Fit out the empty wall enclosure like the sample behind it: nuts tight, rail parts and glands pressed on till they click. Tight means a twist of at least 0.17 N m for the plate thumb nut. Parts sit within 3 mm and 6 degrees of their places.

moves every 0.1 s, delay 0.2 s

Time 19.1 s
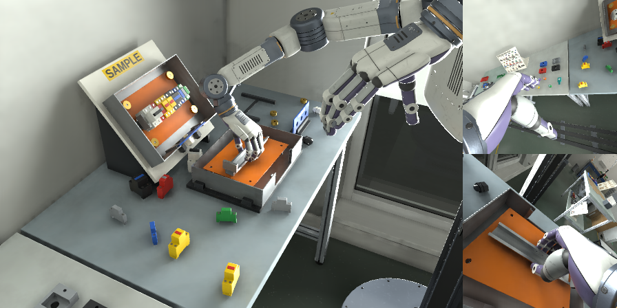C536 R512693520500600501589500454025t515527623i522566625m504566625r488568621l472565610e555615557 L547580383500600500600500503096t515512623i521394624m504394625r487393622l472396602e637552335

hold
hold
hold
hold
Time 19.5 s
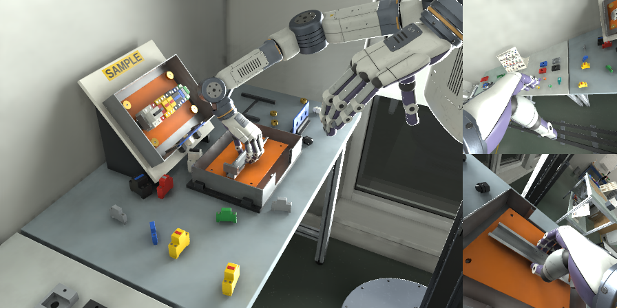C536 R512694519501600502589500455025t515527623i522566625m504566625r488568621l472565610e555616556 L547580383500600500600500503096t515512623i521394624m504394625r487393622l472396602e637552335

R500500500
R500502501501499500500
R501503501
R501504500t502526491r500495498
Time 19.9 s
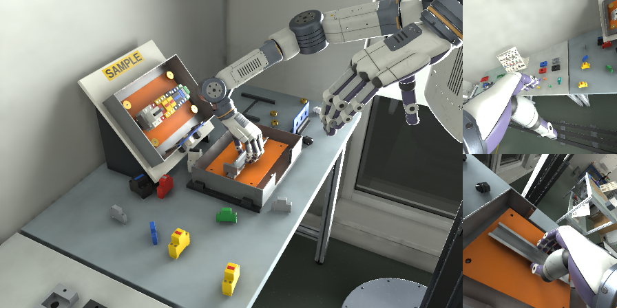C536 R512695520501600502589500455025t515527623i522566625m504566625r488568621l472565610e555616556 L547580383500600500600500503096t515512623i521394624m504394625r487393622l472396602e637552335

R500504500
R500504500
R500504500
R500504499
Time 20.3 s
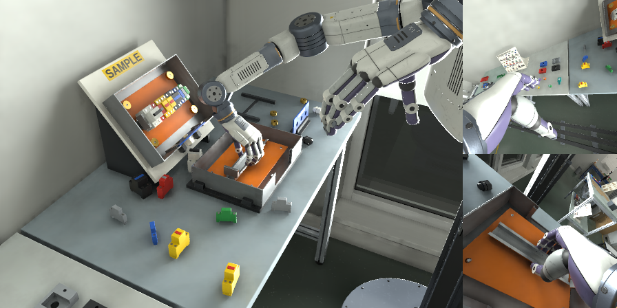C536 R512697520501600503589500455025t515527623i522567625m504566625r488568621l472565610e555617555 L547580383500600500600500503096t515512623i521394624m504394625r487393622l472396602e637552335

R500504499e498500496
R500503500e498499497
hold
hold
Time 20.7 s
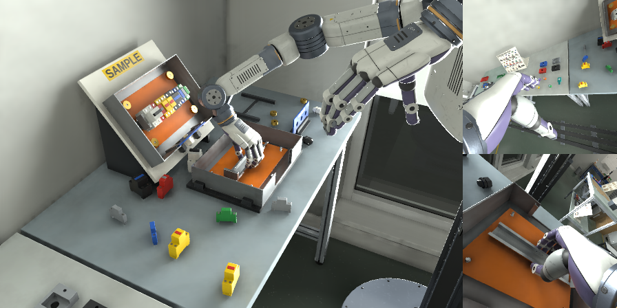C536 R512699520501600503590500455025t515527624i522567625m504566625r488568621l472565610e555618553 L547580383500600500600500503096t515512623i521394624m504394625r487393622l472396602e637552335

hold
R500501500t501523492i499486496m500496499r500496499
Rt501511498i499493499m500498500r500498500
Rt500499500i500501500m500501500r500501500
Rt500498500i500503500m500503500r500503500l500503500
Rt500496500i500505500m500505500r500505500l500505500
Rt500489500i500512500m500511500r500511500l500513500
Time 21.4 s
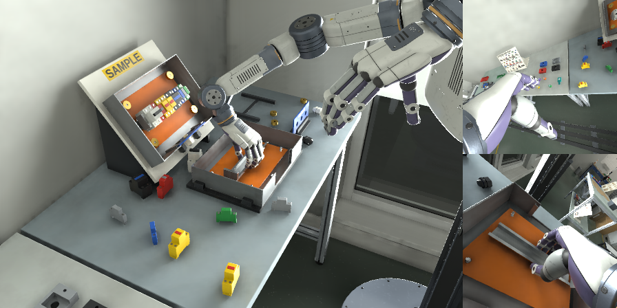C536 R512699520501600503589500455027t516525624i521567625m504566625r488569621l472565610e555618553 L547580383500600500600500503096t515512623i521394624m504394625r487393622l472396602e637552335

Rt499487500i500514500m500513500r500508500l500513500
Rt499489500i500513500m500512500l500511499
Rt500497500i500508500m500509501
R501501500t500502500
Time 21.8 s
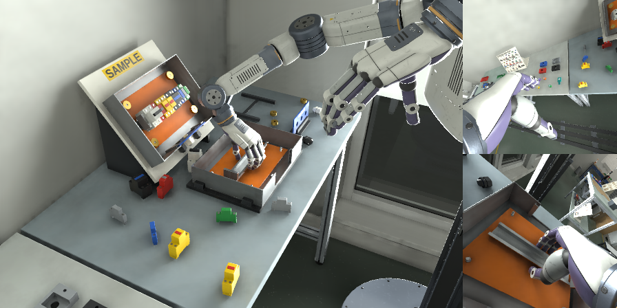C536 R512699520501600503589500455047t515516624i521578625m504577624r488579621l472577610e555618553 L547580383500600500600500503096t515512623i521394624m504394625r487393622l472396602e637552335

Ri499500500
R500486500i500495500m500502501
R500466500i500494500
R499451500m500497500
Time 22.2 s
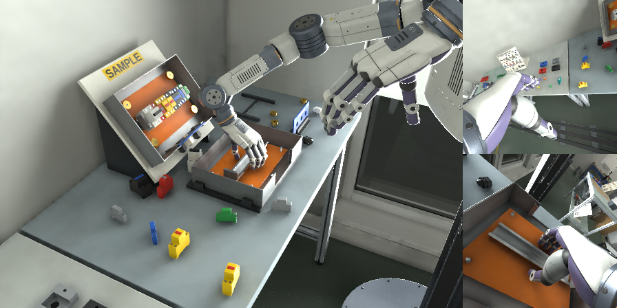C536 R512699520501600503589500455056t515514624i521585625m504584625r488579621l472582609e555617554 L547580383500600500600500503096t515512623i521394624m504394625r487393622l472396602e637552335

R501449501m500495500e499474518
R501464500e499480511
R500484500
hold
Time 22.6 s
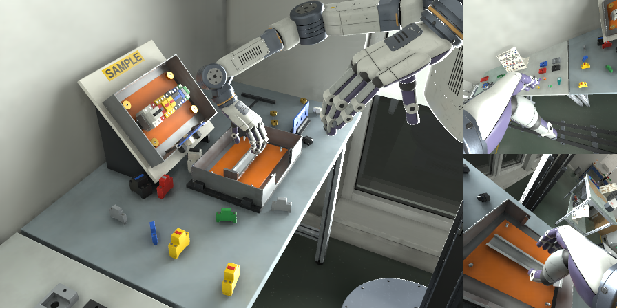C536 R512681520501600503589501455052t515514624i521580625m504582625r488579621l472582609e555609561 L547580383500600500600500503096t515512623i521394624m504394625r487393622l472396602e637552335

hold
hold
hold
hold
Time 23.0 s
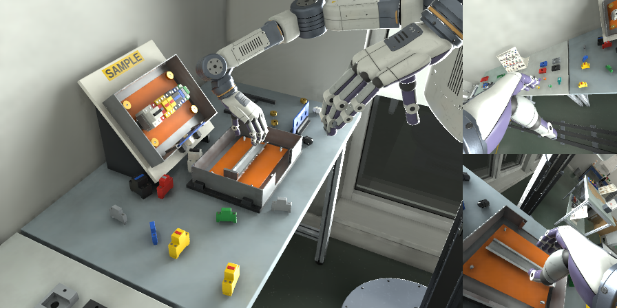C536 R512677520501600503589500455051t515514624i521580625m504580625r488579621l472582609e555607562 L547580383500600500600500503096t515512623i521394624m504394625r487393622l472396602e637552335

Rt500496501i500505501m500502500r500498500l501499500
Rt500487502i501511502m501510501r500481492l502489500
Rt500480500i502520500m502519501r502464473l505468490
Rt500480498i502519499m502522500r502467455l506459469
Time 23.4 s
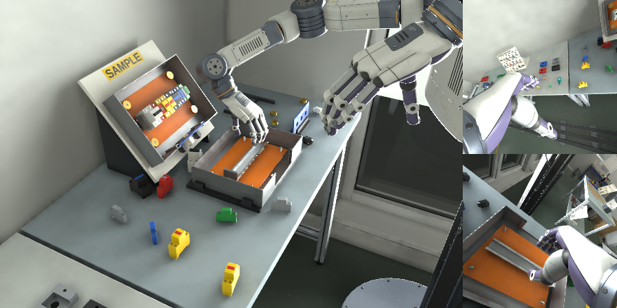C536 R512677520501600503589500455053t515513624i521581625m504580625r488579621l472582609e555607562 L547580383500600500600500503096t515512623i521394624m504394625r487393622l472396602e637552335

Rt500487498i501511499m501516499r503483457l504473457
Ri501506499r501496478l501491466
Rl500500486
Rt500499500r500501496l501500494
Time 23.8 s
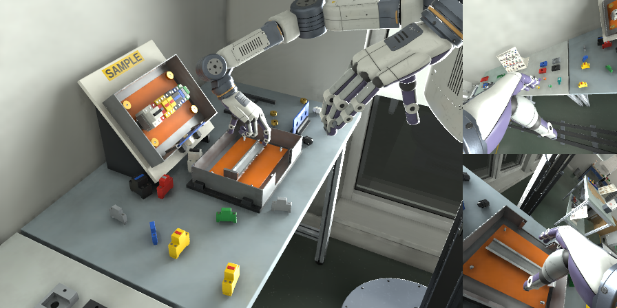C536 R512677520501600503589500455096t515490624i523604625m506604626r490540576l478539578e555607562 L547580383500600500600500503096t515512623i521394624m504394625r487393622l472396602e637552335

R504501505t500507501i500490501m500492500l501500496
R516503520499501499500t500513501i500486501m500488499
R527505535t500514501i500487500m500489499
R532506543i500489500m500488500
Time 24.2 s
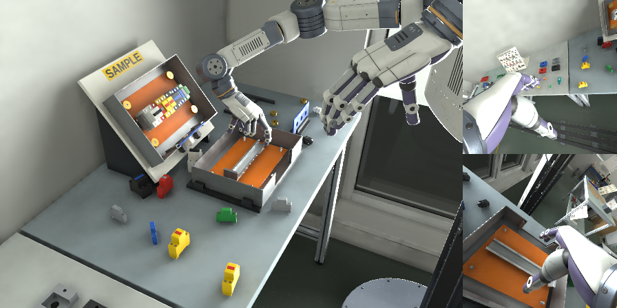C536 R513678520501600503589500455096t515489623i524602625m506604626r490540567l479539561e556607563 L547580383500600500600500503096t515512623i521394624m504394625r487393622l472396602e637552335

R533505543499500500500i500488500m500487501e530495541
R533505542499501499500t500503498i500488500m500488500e531493538
R532505540499501499500t500509500i500489500m500488500e532494534
R533506541499501499500t500512500i500488500m500488500e533495531
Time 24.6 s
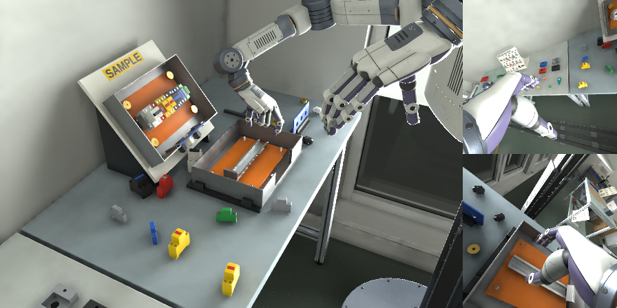C536 R525680537501600501589499455067t515504625i524584626m506587625r490540566l479539559e567606580 L547580383500600500600500503096t515512623i521394624m504394625r487393622l472396602e637552335

R533506542499501499500t500512500i500493500m500488500
R533506543499501499500t500510500i500494500m500495500
R532505541t500510500m500495500
R532506541499500499500t500501500m500498500
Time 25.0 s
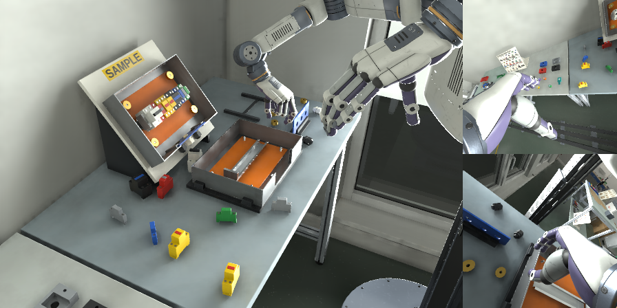C536 R541682556502600500588498453038t515517624i524569626m506570625r490540566l479539559e585603596 L547580383500600500600500503096t515512623i521394624m504394625r487393622l472396602e637552335

R530505540499501499500t501510498i499493498m500492498r500500499l500501499
R527505535499501499500t500503500i500499500m500499500r499500500l500501500
R522504528t501510498i500496499m500496499r500500499l500500499
R512502515t500498501i501503501m500502501r500500501l500500501
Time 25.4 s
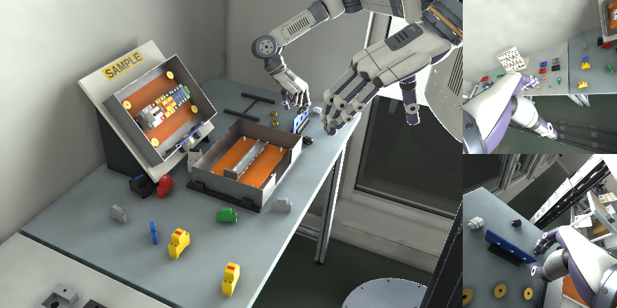C536 R555685573503600498588496452023t515526624i523563625m506564625r490540565l479539559e599601603 L547580383500600500600500503096t515512623i521394624m504394625r487393622l472396602e637552335

Rt500499501
Rm500503501
Ri500501500
R500500500
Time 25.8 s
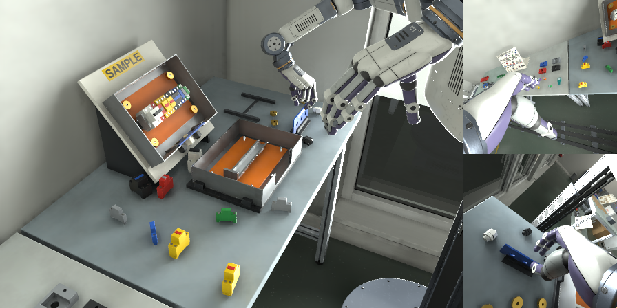C536 R559685578503600498588496452024t515527625i524566626m506565625r490540566l479539560e602600604 L547580383500600500600500503096t515512623i521394624m504394625r487393622l472396602e637552335

hold
R500502502499500500500
R499504504
R499510504
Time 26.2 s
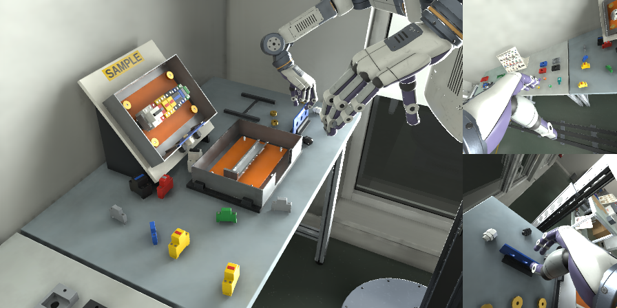C536 R559685578503600498588496452025t515527625i524566625m506566626r490540566l479539560e602600604 L547580383500600500600500503096t515512623i521394624m504394625r487393622l472396602e637552335

R499518502
R500519500
R500514500
R500507500e495500498
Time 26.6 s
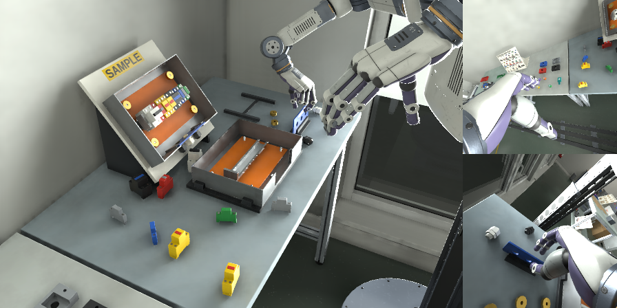C536 R559690580504600497588495452025t515527625i524566625m506566626r490540566l479539560e600602604 L547580383500600500600500503096t515512623i521394624m504394625r487393622l472396602e637552335

hold
hold
hold
Rt500504500i500497500m500497500
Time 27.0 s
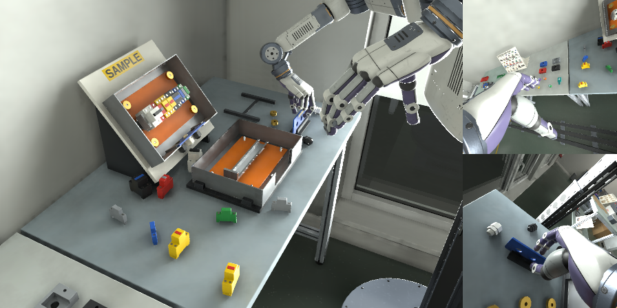C536 R559693579504600497588495452025t515527625i524566625m506566626r490540566l479539560e598602603 L547580383500600500600500503096t515512623i521394624m504394625r487393622l472396602e637552335

Rt500507500i500495500m500494500
Ri500495500
Rt500506500i500494500m500494500
Rt500505500i500494500m500494500
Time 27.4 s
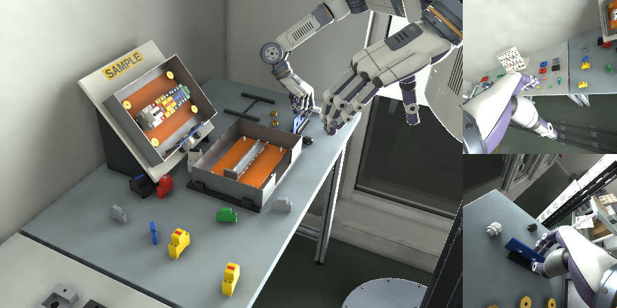C536 R559694580504600497588495452014t515533625i524562626m506561626r490540566l479539560e598602603 L547580383500600500600500503096t515512623i521394624m504394625r487393622l472396602e637552335

Rt500506500i500494500m500494500
Rt500506500i500494500m500494500
Rt500506499i500494499m500497499
Rt500506497i499497498m500497497r500500499l500500499
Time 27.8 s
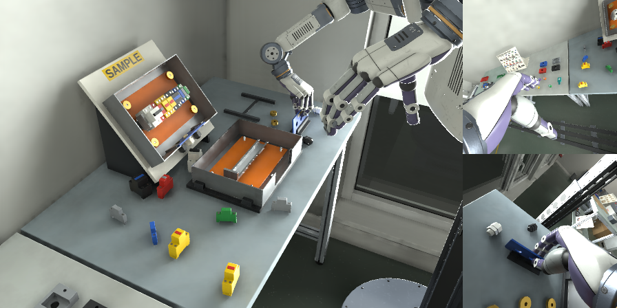C536 R559693580504600497588495452003t515538625i524556626m506556626r490540566l479539560e598602603 L547580383500600500600500503096t515512623i521394624m504394625r487393622l472396602e637552335

Rt501513494i498495497m500494496r500500497l500500497
Rt502519492i497492496m500492495l501500497
R500492500t502517493r500500497
R500480500r500500497l501501498
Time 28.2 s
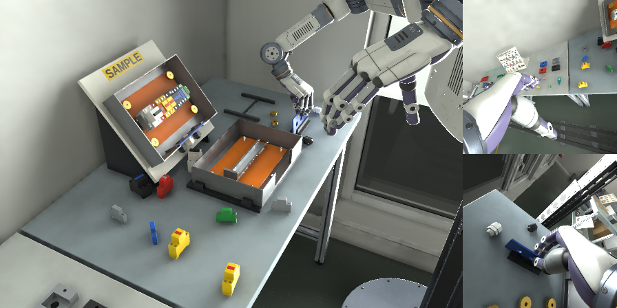C536 R559694580504600497588495452000t515540624i524554625m506555625r490540564l479539557e598602603 L547580383500600500600500503096t515512623i521394624m504394625r487393622l472396602e637552335

R499465497l501500498
R498455492r500500497l500500498
R494459479501500500500l500500498
R489472464r500501497l500500498
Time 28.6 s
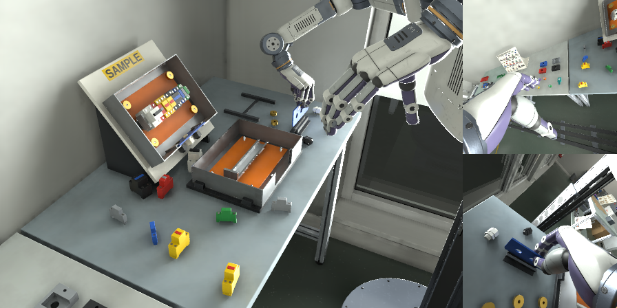C536 R559683579503600497588496452000t515540624i523554625m507554625r490540561l479540555e601600604 L547580383500600500600500503096t515512623i521394624m504394625r487393622l472396602e637552335

R485485454500500501500
R483494450500500501500r500501498l500501498e474503489
R484499449e470504486
R484500449e468506483
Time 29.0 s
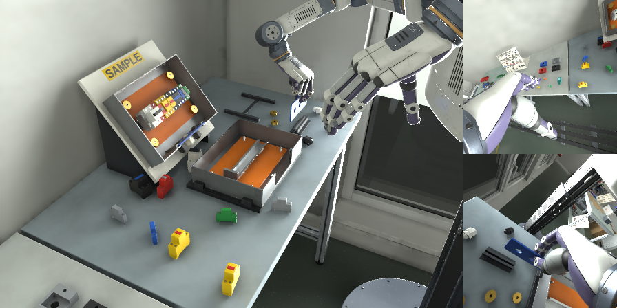C536 R553673561502600498588497452000t515540624i523554625m507554625r490541558l479540552e596598602 L547580383500600500600500503096t515512623i521394624m504394625r487393622l472396602e637552335

R484500449500500501500m499492497r499501499l500501499
R484500448
R484500448500500501500
R484500449
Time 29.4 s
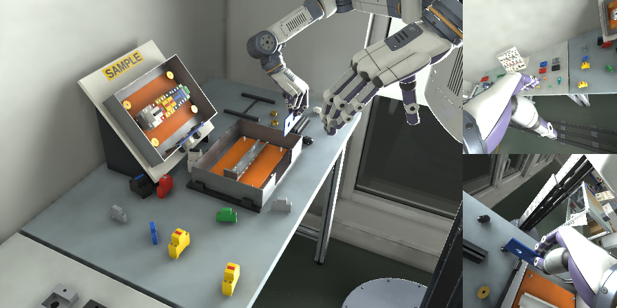C536 R547673542501600499588498452000t515541624i523554625m507554625r490542557l478541551e586600597 L547580383500600500600500503096t515512623i521394624m504394625r487393622l472396602e637552336

R484500449500500501500e469506471
R484501449e469504468
R486504455500500501500e473505469
R489509464e480507474
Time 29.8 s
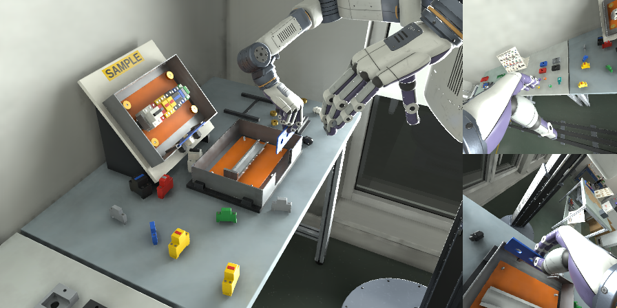C536 R539673520501600499588499452000t515540624i523554625m507554625r490542556l478542551e572604586 L547580383500600500600500503096t515512623i521394624m504394625r487393622l472396602e637552336

R494508478500500501500
R498504491
hold
hold
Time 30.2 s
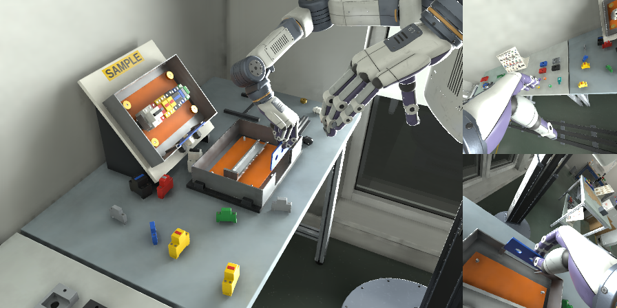C536 R535676507500600500588500452000t515540624i523554625m507554625r490542556l478542551e562606574 L547580383500600500600500503096t515512623i521394624m504394625r487393622l472396602e637552336

R500499500
hold
hold
R499499500
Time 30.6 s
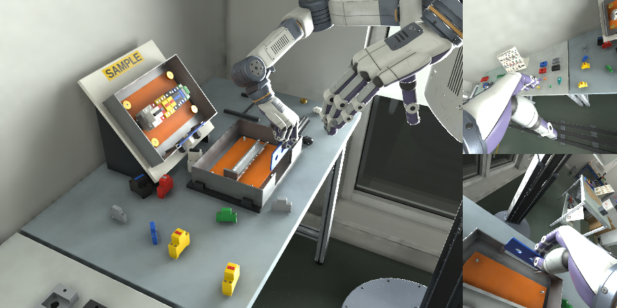C536 R535676507500600499588500452000t515540624i523554625m507554625r490542556l478542551e563606574 L547580383500600500600500503096t515512623i521394624m504394625r487393622l472396602e637552336

hold
hold
R500500500
hold
R500501500t502515494m499491495r500501499
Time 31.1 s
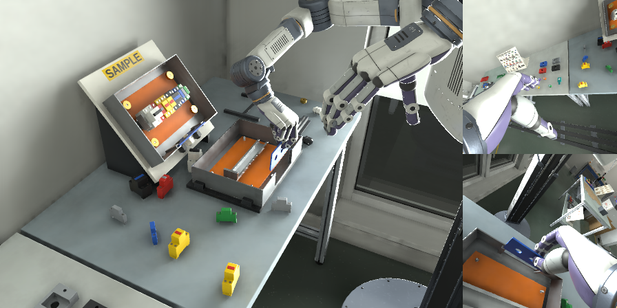C536 R535676507500600499588500452000t515540624i523554625m507554625r490542556l478542551e562606574 L547580383500600500600500503096t515512623i521394624m504394625r487393622l472396602e637552335

R501502499498499498500
R502504499497498496500
R502505499498498497500
R502505499
R503505498
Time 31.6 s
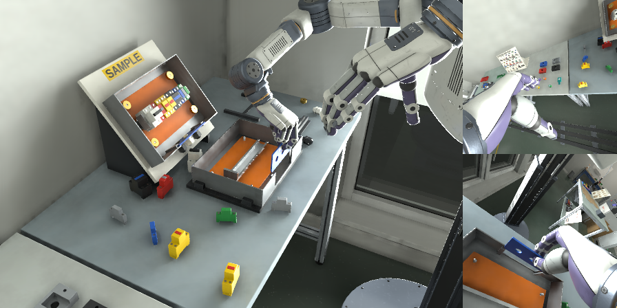C536 R536677507503600497589496454000t516540624i523554625m507554625r490543556l478542551e562608573 L547580383500600500600500503096t515512623i521394624m504394625r487393622l472396602e637552335

R503505499
R501505499
R500506500
R499505500
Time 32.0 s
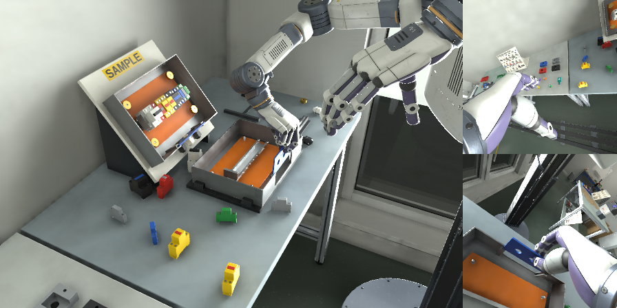C536 R537679506503600497589496454000t516540624i523554625m507554625r490543556l478542551e562609573 L547580383500600500600500503096t515512623i521394624m504394625r487393622l472396602e637552336

hold
hold
hold
hold
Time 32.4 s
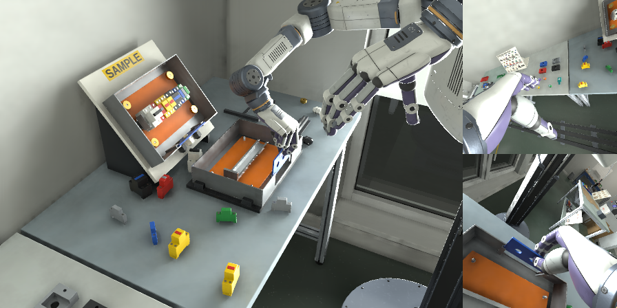C536 R536681506503600497589496454000t516540624i523554625m507554625r490543556l478542551e562610572 L547580383500600500600500503096t515512623i521394624m504394625r487393622l472396602e637552335

hold
R501500501
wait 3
R500509500500500498500
R499518500501499497500
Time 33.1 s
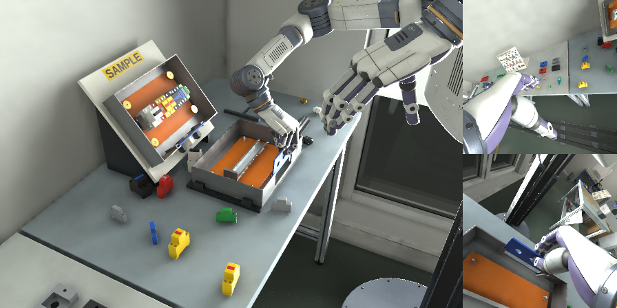C536 R537681507503600497589496454000t516540624i523554625m507554625r490543556l478542551e562610573 L547580383500600500600500503096t515512623i521394624m504394625r487393622l472396602e637552335

R499522500i499493497
R499521500
R500517500
R500510500
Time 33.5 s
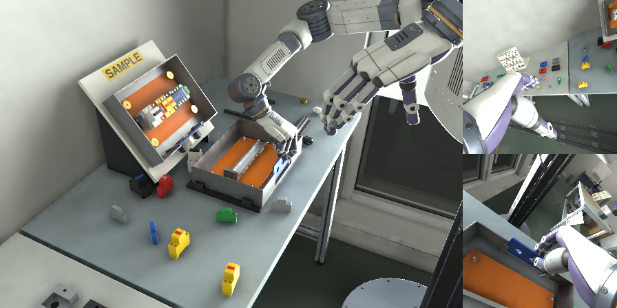C536 R536687506506600498589493455000t516540624i524554625m507554625r490543556l478542551e562613570 L547580383500600500600500503096t515512623i521394624m504394625r487393622l472396602e637552336

hold
hold
R500503500
hold
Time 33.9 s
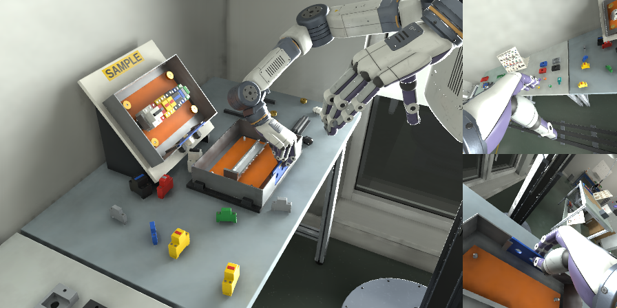C536 R536691507506600497589494455000t516540624i524554625m507554625r490543556l478542551e562616569 L547580383500600500600500503096t515512623i521394624m504394625r487393622l472396602e637552336

Rt501512496i499495498m499494497
Rt500504499i500498499m500498499
R500502501499500499500t500499500i500501500m500501500
Rt500497500i500503500m500503500
R500501500t500495500i500505500m500505500
R500498500t500484500i500515500m500516500r500498504l500498504e497495499
R500493501500501500500t500486500m500514500r500499504l500499503e499493503
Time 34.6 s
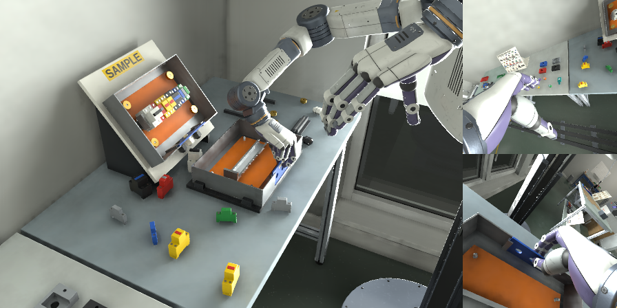C536 R536692507507600497589493455003t516538624i524556625m507556625r490543556l478542551e562616569 L547580383500600500600500503096t515512623i521394624m504394625r487393622l472396602e637552335

R500478510500507500500i499508500r500498507l501498505e507487517
R500467522501513501500l501500503
R500473539501518501500r500500503l500500503
R502489551500520501500r500500502l500500502
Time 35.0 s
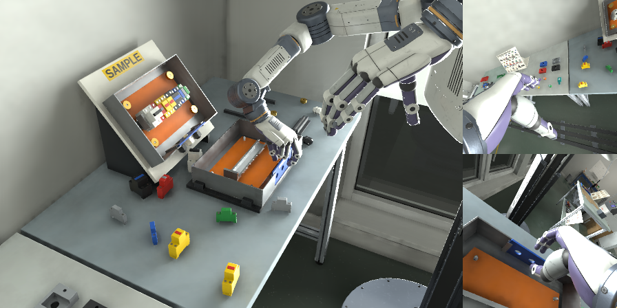C536 R536688508507600496587492452032t515524624i524570625m507571625r490541561l478540555e563613571 L547580383500600500600500503096t515512623i521394624m504394625r487393622l472396602e637552335

R502500557500520501500r500500502
R501504558501520501500r500500502l501500501e535490533
R501505558501520500500l501500501e533490528
R500505557501520501500r500500501e532492524
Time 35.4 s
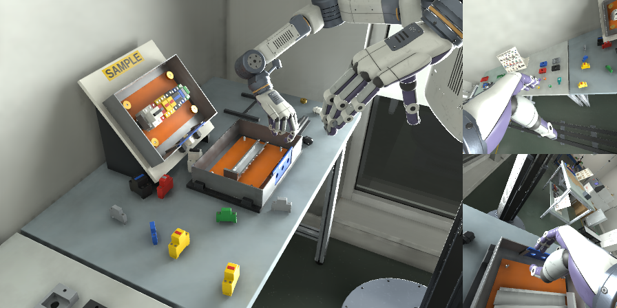C536 R537681527503600496571495430033t515523624i524570625m507571625r490540565l478540558e576608588 L547580383500600500600500503096t515512623i521394624m504394625r487393622l472396602e637552335

R501505556501519501500l500499501e533493521
R501505557501519501500e529493517
R501505558501520500500e526493514
R501505557501520500500e522495511
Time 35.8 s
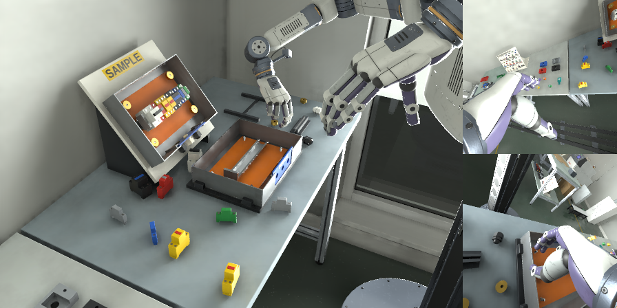C536 R537683555501600497545496411033t515523624i524570625m507571625r490540566l479539559e593603601 L547580383500600500600500503096t515512623i521394624m504394625r487393622l472396602e637552335

R501506556502520500500e520495509
R500507556502520501500e517496507
R501512554502519501500e511500504
R501518550502519500500
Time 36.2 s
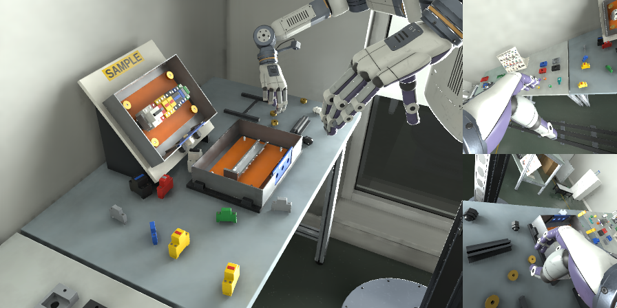C536 R538686579500600498516498401033t515523624i524570625m507571625r490540566l479539560e602601604 L547580383500600500600500503096t515512623i521394624m504394625r487393622l472396602e637552335

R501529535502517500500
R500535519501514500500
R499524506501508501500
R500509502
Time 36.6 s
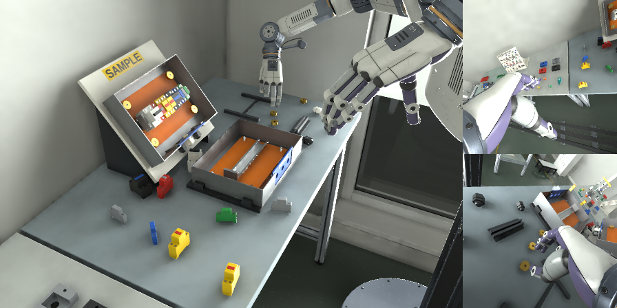C536 R539695597500600500490500401033t515523624i524570625m507571625r490540566l479539560e602605604 L547580383500600500600500503096t515512623i521394624m504394625r487393622l472396602e637552335

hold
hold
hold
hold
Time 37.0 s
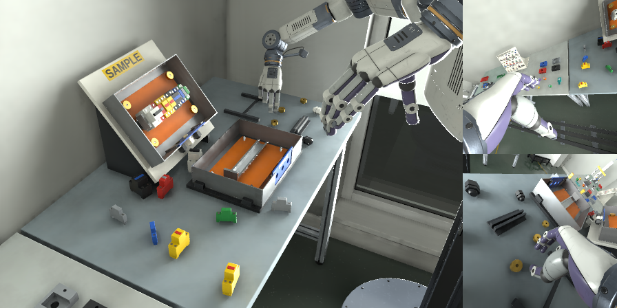C536 R538699598499600501485500401033t515523624i524570625m507571625r490540566l479539560e603606604 L547580383500600500600500503096t515512623i521394624m504394625r487393622l472396602e637552335

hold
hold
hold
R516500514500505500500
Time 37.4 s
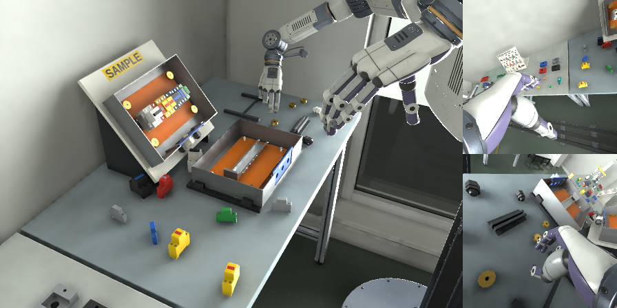C536 R538699598499600501485501401033t515523624i524570625m507571625r490540566l479539560e603606604 L547580383500600500600500503096t515512623i521394624m504394625r487393622l472396602e637552335

R531500527500510500500
R536500532500512500500
R530499525499511500500
R517499515500507500500
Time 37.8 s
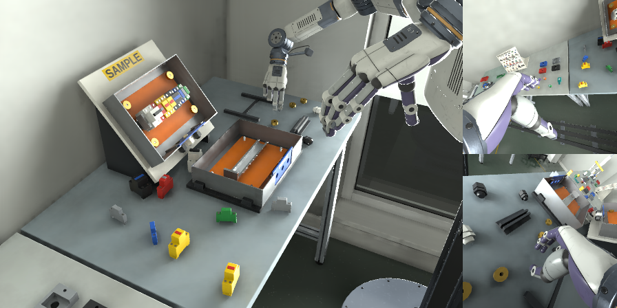C536 R545699603499600501478501402033t515523624i524570625m507571625r490540566l479539560e608604606 L547580383500600500600500503096t515512623i521394624m504394625r487393622l472396602e637552335

R506500505
hold
hold
R508500507
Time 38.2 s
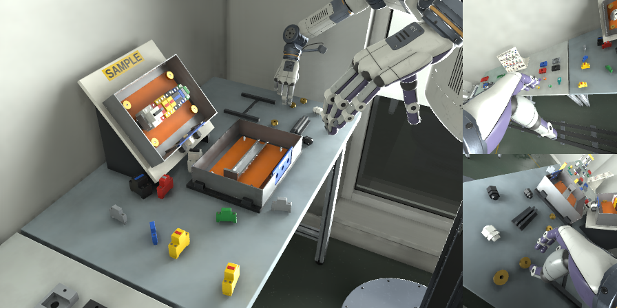C536 R553699610499600501468500405033t515523624i524570625m507571625r490540566l479539560e614600608 L547580383500600500600500503096t515512623i521394624m504394625r487393622l472396602e637552335

R516500512
R513500510
hold
hold
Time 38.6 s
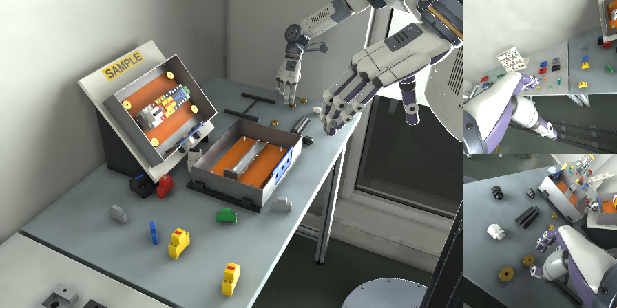C536 R556699613499600501468501405033t515523624i524570625m507571625r490540566l479539560e616600608 L547580383500600500600500503096t515512623i521394624m504394625r487393622l472396602e637552335

hold
hold
R500509500499500499500
R500516499
